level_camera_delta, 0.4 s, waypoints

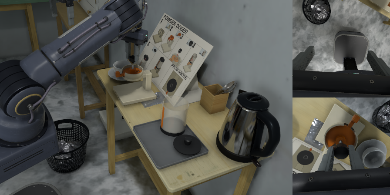R -30 550 1081, 0 100 -1, -88 0 47, 29. L -307 404 1101, 0 100 0, 70 0 -71, 110. Base. Camera 742, 3 57 82, 100 -5 0

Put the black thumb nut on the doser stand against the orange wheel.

R501502499501500500471 L500500500500500500500 B500500500
